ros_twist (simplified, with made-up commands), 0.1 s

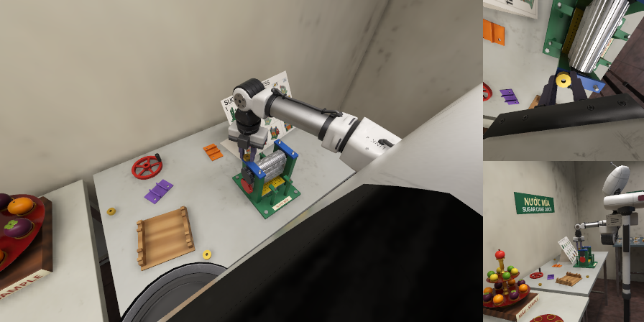R 575 -301 206, 0 -1 -100, -84 -54 0, 26. Base. Head -34 49. Camera 235 -44 665, 55 -37 -75, -56 -83 0

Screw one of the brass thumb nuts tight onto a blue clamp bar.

twist: {linear: {x: 0.000, y: 0.000, z: 0.000}, angular: {x: 0.05, y: 0.00, z: -2.04}}
gripper: {position: 0.000}
cmd_vel: {linear: {x: 0.000, y: 0.000}, angular: {z: 0.00}}
head: {pan: 0.00, tilt: 0.00}
